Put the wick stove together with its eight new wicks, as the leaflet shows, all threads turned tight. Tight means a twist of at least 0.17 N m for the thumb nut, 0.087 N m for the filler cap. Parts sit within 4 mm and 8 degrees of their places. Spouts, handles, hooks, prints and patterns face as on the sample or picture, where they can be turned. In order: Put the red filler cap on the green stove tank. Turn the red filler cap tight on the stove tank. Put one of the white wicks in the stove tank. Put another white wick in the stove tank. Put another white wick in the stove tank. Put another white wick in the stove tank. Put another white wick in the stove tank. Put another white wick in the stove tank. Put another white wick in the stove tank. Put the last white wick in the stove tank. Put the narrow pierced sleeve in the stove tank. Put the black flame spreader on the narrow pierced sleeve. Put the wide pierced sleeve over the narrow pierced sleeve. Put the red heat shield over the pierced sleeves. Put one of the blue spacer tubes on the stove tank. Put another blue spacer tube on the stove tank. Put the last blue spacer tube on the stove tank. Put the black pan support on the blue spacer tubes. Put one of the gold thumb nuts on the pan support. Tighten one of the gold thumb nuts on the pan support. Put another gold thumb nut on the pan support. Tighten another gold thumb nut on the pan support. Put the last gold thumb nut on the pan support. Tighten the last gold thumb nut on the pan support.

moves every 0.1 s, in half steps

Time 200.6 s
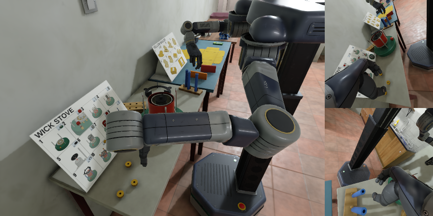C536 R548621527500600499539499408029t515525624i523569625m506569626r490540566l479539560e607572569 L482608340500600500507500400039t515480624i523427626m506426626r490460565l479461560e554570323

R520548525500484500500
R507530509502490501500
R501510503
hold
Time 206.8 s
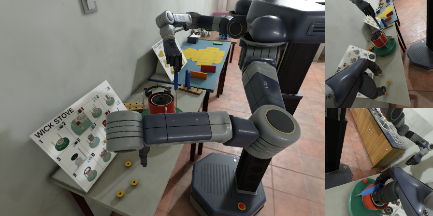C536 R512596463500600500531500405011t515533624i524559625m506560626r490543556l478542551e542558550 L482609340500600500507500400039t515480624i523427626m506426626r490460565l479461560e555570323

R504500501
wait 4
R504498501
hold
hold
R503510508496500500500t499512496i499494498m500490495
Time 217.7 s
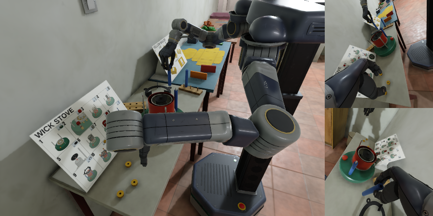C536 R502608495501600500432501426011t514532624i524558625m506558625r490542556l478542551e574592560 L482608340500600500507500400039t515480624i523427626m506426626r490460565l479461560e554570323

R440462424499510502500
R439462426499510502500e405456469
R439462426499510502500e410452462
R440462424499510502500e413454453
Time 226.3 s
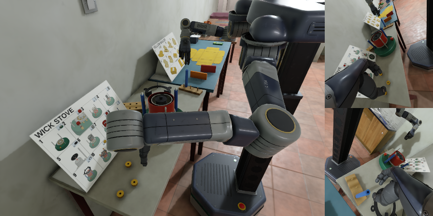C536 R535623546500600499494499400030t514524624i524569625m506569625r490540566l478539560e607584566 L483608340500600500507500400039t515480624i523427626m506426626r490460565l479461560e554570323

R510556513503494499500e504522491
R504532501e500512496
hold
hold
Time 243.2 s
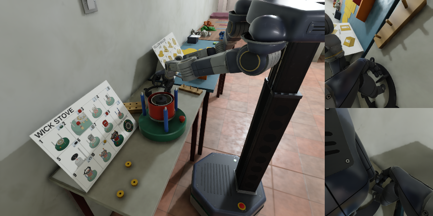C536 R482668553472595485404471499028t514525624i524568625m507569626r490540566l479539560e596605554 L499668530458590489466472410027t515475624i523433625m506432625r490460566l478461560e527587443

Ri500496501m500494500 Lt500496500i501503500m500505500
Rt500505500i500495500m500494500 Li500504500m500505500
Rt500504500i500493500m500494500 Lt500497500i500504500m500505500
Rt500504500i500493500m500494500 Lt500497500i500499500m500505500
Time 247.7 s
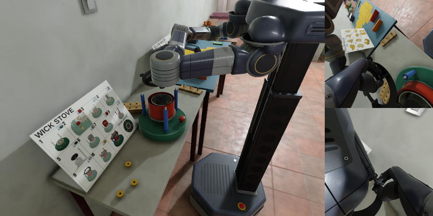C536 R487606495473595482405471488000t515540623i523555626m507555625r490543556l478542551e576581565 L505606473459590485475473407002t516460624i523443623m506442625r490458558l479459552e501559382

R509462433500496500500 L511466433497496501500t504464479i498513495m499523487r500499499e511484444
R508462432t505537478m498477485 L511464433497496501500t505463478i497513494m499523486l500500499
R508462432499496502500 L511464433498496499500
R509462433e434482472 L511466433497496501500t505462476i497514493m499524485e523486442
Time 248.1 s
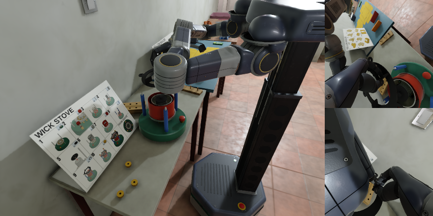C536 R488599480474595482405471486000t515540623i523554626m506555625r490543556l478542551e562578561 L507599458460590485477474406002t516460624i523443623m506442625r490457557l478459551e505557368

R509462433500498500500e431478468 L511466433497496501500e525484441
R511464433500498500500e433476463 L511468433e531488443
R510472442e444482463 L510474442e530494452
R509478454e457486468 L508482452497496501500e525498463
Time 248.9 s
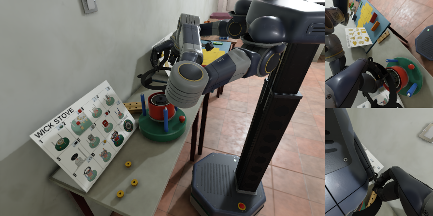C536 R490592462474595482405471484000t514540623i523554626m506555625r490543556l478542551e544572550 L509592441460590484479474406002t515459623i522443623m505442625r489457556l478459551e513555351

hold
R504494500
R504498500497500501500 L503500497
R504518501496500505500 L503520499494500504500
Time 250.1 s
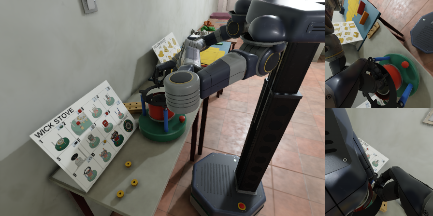C536 R490617462467591473408463488000t514540623i523554625m506554625r490543556l478542551e559594552 L509616441453585477481464409002t515459623i522443623m505442625r489457556l478459551e512563354

R504516501e508508501 L503518499
R504512501e508508501 L503516499
R506510502e508508501 L503514499t504463478m499525485
R506504500t505537479i495476487e506504502 L504506500
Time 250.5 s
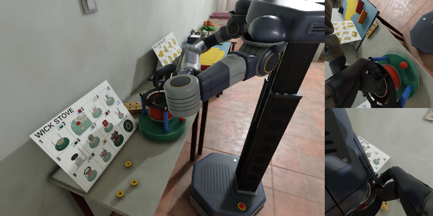C536 R490621462467591473408463488000t514540623i523554626m506554625r490543556l478542551e561596551 L509620441453585477481464408002t515459623i522443623m505442625r489457556l478459551e512566354

R504498500
hold
hold
R502500501t502520492i497487495m499487494 L501502498t501480491i499507497m499513493
R502498501t500501500i499500500m500499500 L501500498t499500500i500501500m500501500
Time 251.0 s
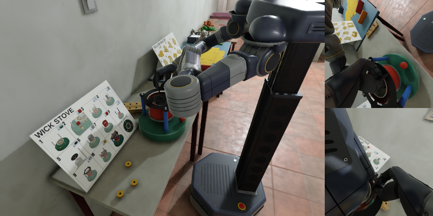C536 R490621462467590473408463488000t514540623i524554626m505555626r490543556l478542551e561596551 L509621441453585477481465408002t515460623i522443623m506443625r489457556l478459551e512566354

Rt500499500i500501500m501501500 Lt500501500i500498500m500498500
R502494501t500498499i500502499m501502499 L500494500497500501500t501502500i500497500m501497500
R502476501t500497499i500503499m500503499 L502474501t501503499i500496500m500496500
R503456499t500493500i500508500m500508500r500499502l500499501 L501452498500498500500t500511500i500491501m500492500r500501502l500501502
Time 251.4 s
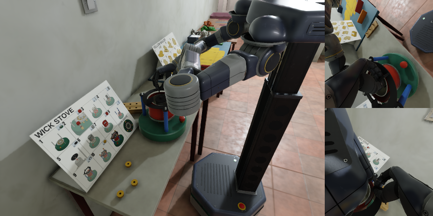C536 R490619462467590473408463488006t514536623i523557625m505557625r490543556l478542551e561595551 L509618441453585476481463409008t516463624i522440623m506440625r489457556l478459551e512564354

R500444500498502495500t501484500i500516500m500515500r500497504l501497503e470464505 L496434490501492498500t499516500i501485501m500488500r501503503l501503503
R498446506494504489500t501478501i500521500m500521500r500499505l500499504e473458509 L485424479502486494500t499513501i501488502r500502506l501502505
R498488527494504489500t500475501i500524500m500524500r500499503l500499503 L467430463505482493500i501495501r500501504
R498536549496502490500t500480501i500520500m501520500r500500502l501499505 L454446447507480494500i500501500m500498500r500500503
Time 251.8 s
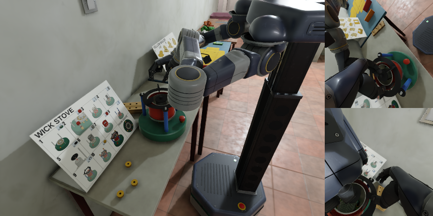C536 R489611465472591471406468491052t515513625i523581626m506580626r490541561l478540555e558589554 L505603436458587473489466407036t515478624i523426625m506428625r490460562l479461556e514558350

R499564556494504489500t500488500r500500502l501499504 L446462440507474492500i500502500r500500502l500500502
R502574550492504488500r500500502l501500504e559518519 L443474437510468491500r500500502e548506450
R508586524489506485500r500500502l500500502e542526504 L439482431512468492500r500500502l500500502e549510453
R513594499487508480500r500500502 L433488424511468494500r500500502e549514457
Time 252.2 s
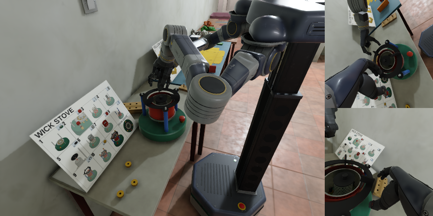C536 R490627474480592466403477497075t515502625i523592625m506592626r490541563l479539559e571594558 L492597422470591473508474404037t515479624i523428625m506427625r490460564l478461558e525559338

R519596486487508480500r500500502 L431492419511468494500r500500502l501500502
R519592486488506482500 L429498418511470494500
R515574489491504486500r500499501 L431504419509472493500
R510550496494504489500r500499501 L432512422509470493500e519518490
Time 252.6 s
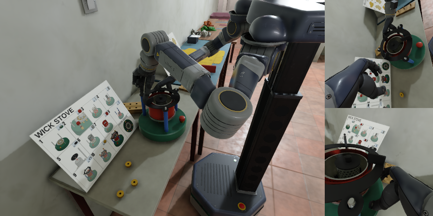C536 R493645471490590458401490502076t515501625i523592625m507592626r490541565l479539560e576603553 L478597406480595475527480406037t515479624i523428625m506427625r490460566l479461560e534564331

R507526498 L434524427511468494500e516520493
L438536428511468494500e512524496
L446548436511468494500e512530498
L453562445512468496500e510536502
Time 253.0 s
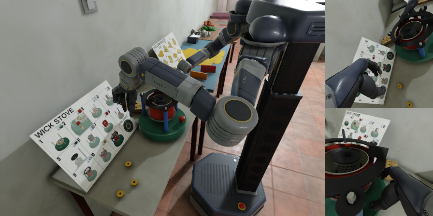C536 R494651470493590456400494504076t515501625i523592625m507592626r490540566l479539560e576605552 L462605388494598481550487415037t515479624i523428625m506427625r490460566l479461560e537570330

L460576454512470498500
L470588462511472500500
L481598473510474502500
L490602483510476502500e522556511
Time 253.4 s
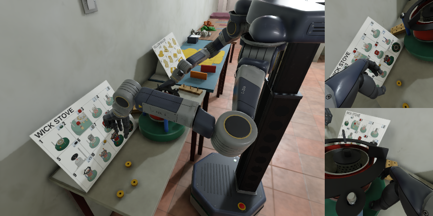C536 R494650470493590456400494504076t515501625i523592625m507592626r490540566l479539560e576604552 L455625379498599489568493427037t515479624i523428625m506427625r490460566l479461560e541582332

L495602491508478501500e520552514
L499602497508480501500e518556520
L502604501508480501500e519556523
L502600501508480501500e518554526
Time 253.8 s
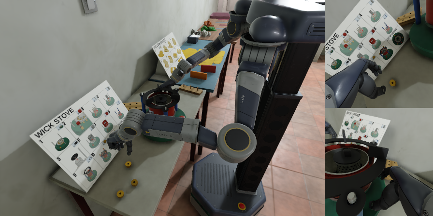C536 R494650470493590457400494504076t515501625i523592625m507592626r490540566l479539560e576605552 L454646378500600495578497437037t515479624i523428625m506427625r490460566l479461560e546594336

L502580501506484500500e512542524
L503558499504488500500e508528518
L502530501e503514510
Le501504503
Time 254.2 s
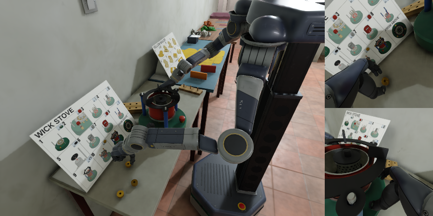C536 R494650470493590457400494504076t515501625i523592625m507592626r490540566l479539560e576604552 L454663378501600500584499446037t515479624i523428625m506427625r490460566l479461560e548601340

hold
hold
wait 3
R501500503
R502502505 L501498503
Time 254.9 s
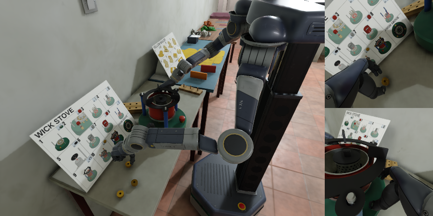C536 R494650471493590456400494504076t515501625i523592625m507592626r490540566l479539560e576604552 L454663378500600500584499446037t515479624i523428625m506427625r490460566l479461560e548601339

hold
hold
hold
L503514503
L503528503
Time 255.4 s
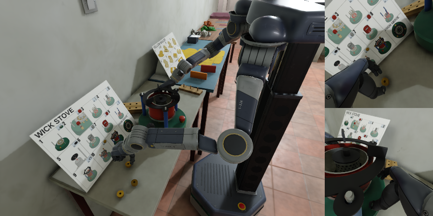C536 R494651471493590456400494504076t515501625i523592625m507592626r490540566l479539560e577604552 L454663378500600500584500446037t515479624i523428625m506427625r490460566l479461560e548602340

L503528503
L502522501
L502518501
L503516499
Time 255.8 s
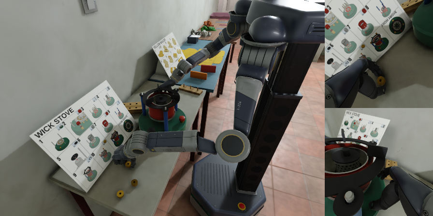C536 R494651471493590456400494504076t515501625i523592625m507592626r490540566l479539560e577604552 L454669379501600500584499446037t515479624i523428625m506427625r490460566l479461560e548604342

L502510501
hold
Li500499500
Lt501500500
Lt501495500i500503500m500504500
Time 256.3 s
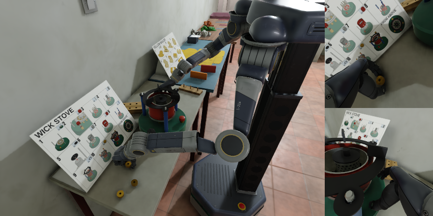C536 R494651471493590456400494504076t515501625i523592625m507592626r490540566l479539560e577604552 L454671379500600500584499446037t515479624i523428625m506427625r490460566l479461560e548605343

L504500501i500504500
L504498501m500505500
L502498501t500495500i500504500m500505500
Lt500495500i500504500m500505500
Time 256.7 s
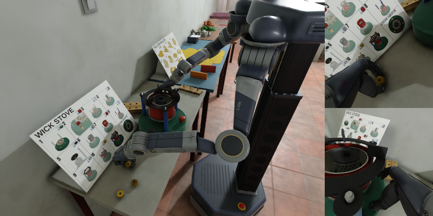C536 R494651471493590456400494504076t515501625i523592625m507592626r490540566l479539560e577604552 L454671379501600500584499446026t515475625i523433625m506434625r490460566l479461560e548605342

Lt500495500i500504500m500505500
Lt500497500i500504500m500505500
Lt500500499i500504501m500499500
Li500502500
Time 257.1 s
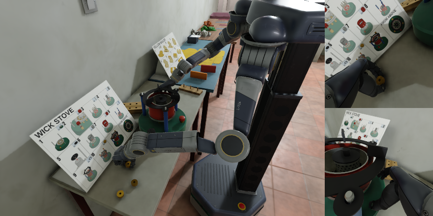C536 R494651471493590456400494504076t515501625i523592625m507592626r490540566l479539560e577604552 L454671379500600500584499446023t515474625i524437626m506435626r490460566l479461560e548605342

Lt500492498m500503499l500500499
Lt501486497i499503498m500507498r500500497l500500498
Lt501489498m500505498l501500497
L504500500t501490498m500505498r500500497
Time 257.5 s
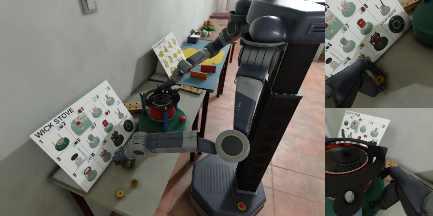C536 R494651471493590456400494504076t515501625i523592625m507592626r490540566l479539560e577604552 L454671379500600500584499446021t515472624i523436625m506436625r490460563l479461557e548605343

Lt501489498i500505499m500506498r500500497l501499497
Lr500500497
Lr500500497l500500498
L502500501t501489497i499506498m500507498r500500497l500500498
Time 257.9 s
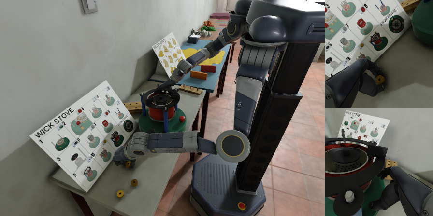C536 R494651471493590456400494504076t515501625i523592625m507592626r490540566l479539560e577604552 L454671379500600500584500446020t515471625i524436625m506436625r490460560l479461554e548605342

L503486503502498501500t501488497l500500498e500492494
L508462507t501486496i499507498m500508497r500499498l500499498
L520438519499490502500t500490498i499505499m500506498r500499498
L540424535500480500500l500499499
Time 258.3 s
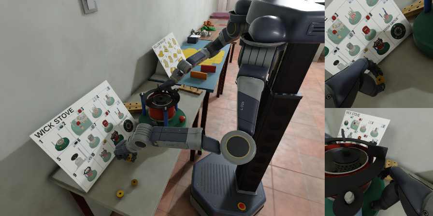C536 R494651471493590456400494504076t515501625i523592625m507592626r490540566l479539560e577604552 L457661382500600500587500451020t515472625i524437625m507436626r490459557l479460552e551603340

L552420548500474500500t501489497r500499499l500499499
L558424555500474500500t501487496m499507497
L561428558501474498500t501485496i499506498r499499499l500499499
L561428558501472498500i499507498m500508497r499499499e503510508
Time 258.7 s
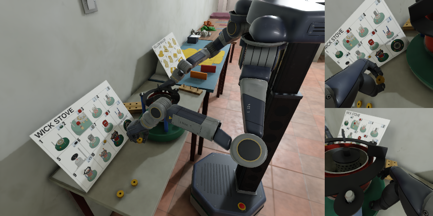C536 R494651471493590456400494504076t515501625i523592625m507592626r490540566l479539560e577604552 L470644394500600500595500470020t515471624i524437625m506437625r490458556l478458551e557605339

L561428558500472500500m500508497r499499499e489508511
L563430559500474500500
L563430559501474498500r500499500
L563430559499474497500
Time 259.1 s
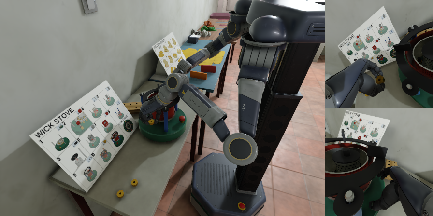C536 R494651471493590456400494504076t515501625i523592625m507592626r490540566l479539560e577604552 L484629406499600500600501491020t515471625i524437625m506437625r490457556l478458551e554607342

L561430558499474497500
L561432558501472498500e401484553
L556444554501474498500
L545462544499482497500e417472547
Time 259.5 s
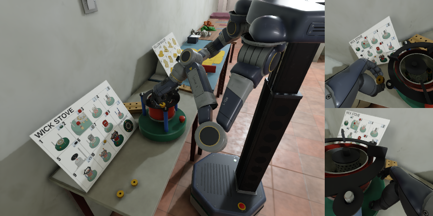C536 R494651471493590456400494504076t515501625i523592625m507592626r490540566l479539560e577604552 L495616417499600501600501509020t515471625i524437625m506437625r490457556l478458551e535605353

L529478529499492497500e439464523
Le472478506
Lt501488497i498506498m500507497
L503500499t501490498i499505499m500506498
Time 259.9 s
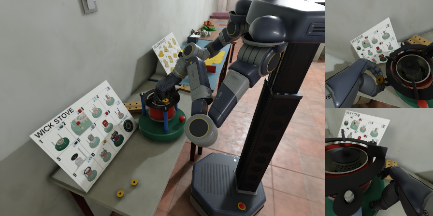C536 R494651471493590456400494504076t515501625i523592625m507592626r490540566l479539560e577604552 L498614420500600500599500513020t516471625i524437625m506437625r490457556l478458551e527601356

hold
hold
Lt500489497i499505498
Le493486495
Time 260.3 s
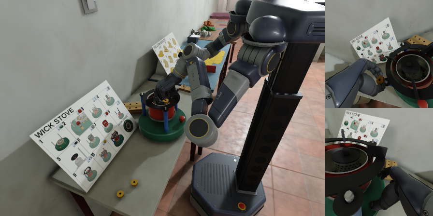C536 R494651471493590456400494504076t515501625i523592625m507592626r490540566l479539560e577604552 L498614420500600500599500513020t516472625i524437625m506437626r490457556l478458551e527601356

Le485464483
Le482448476
Le480442475
Le481440477
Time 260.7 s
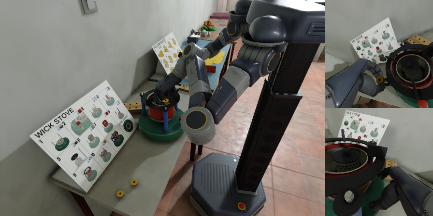C536 R494651471493590456400494504076t515501625i523592625m507592626r490540566l479539560e577604552 L498614420500600500599500513020t516472625i524437625m506437626r490457556l478458551e524591351

Le485446483
hold
hold
hold
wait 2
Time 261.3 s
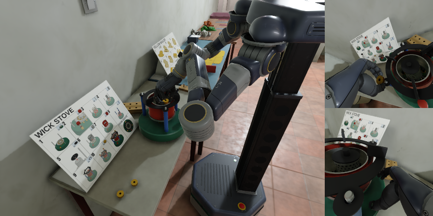C536 R494651471493590456400494504076t515501625i523592625m507592626r490540566l479539560e577604552 L498614420500600500599500513020t516472625i524437625m506437626r490457556l478458551e522584348

hold
L501516498e501482492
L501530498e501474486
L501528498e504486491
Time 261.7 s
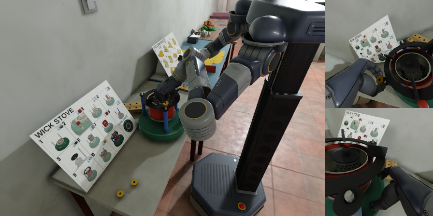C536 R494651471493590456400494504076t515501625i523592625m507592626r490540566l479539560e577604552 L498617420500600500599500513020t516472625i524437625m506437626r490457556l478458551e522581347

L501522498
L502518501
L502514501
L502508501
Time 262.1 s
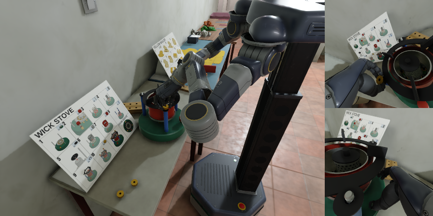C536 R494651471493590456400494504076t515501625i523592625m507592626r490540566l479539560e577604552 L498622420500600500599500513020t515472625i524437625m506437625r490457556l478458551e523582346

hold
Lt500488497
Lt500486496i499506498m500507497
R501502498 L503500499500506500500
R501514498 L503500499500542500500t500488497i499505499
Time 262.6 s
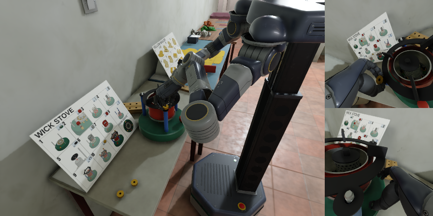C536 R494651471493590456400494504076t515501625i523592625m507592626r490540566l479539560e577604552 L498622420500600500599500511020t515472625i524437625m506437625r490457556l478458551e524582345

R503524499 L504500500500582500500t500489497i499504499m500505498e572454421
R503522499 L504500500500596500500t500490498
R503518499 L504502500500594500500t500491498
R502514501 L504500500500584500500t500492498i499504499m500505498e543424461
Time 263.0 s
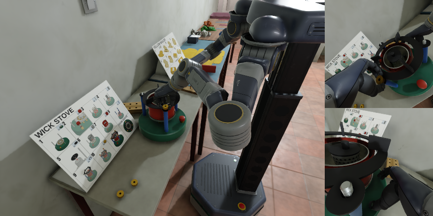C536 R494656471493590457400494504076t515501625i523592625m507592626r490540566l479539560e578606551 L498622420500600499585499447020t515472625i524436625m506437625r490457556l478458551e539571330

R501508503 L504500500503574499500e517394479
R501508503e498500499 L504500500503568499500e500398496
R502510501e498502499 L503500499502564501500
R503512499 L500500500500562500500t501493498r500500501l501500501
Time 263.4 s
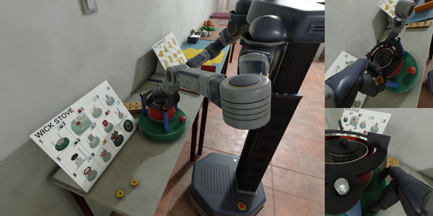C536 R494657471493589456400494504077t517500624i523592625m507592626r490540566l479539560e577606551 L498622420500600500546500411020t515472624i523436625m506436625r490457556l478458551e540553327

R503514497t497501500 L502500501500562500500
R503516497 L502500501502570501500
Rt496502500 L503500499500586500500i500503499e459548527
L503500499500600500500
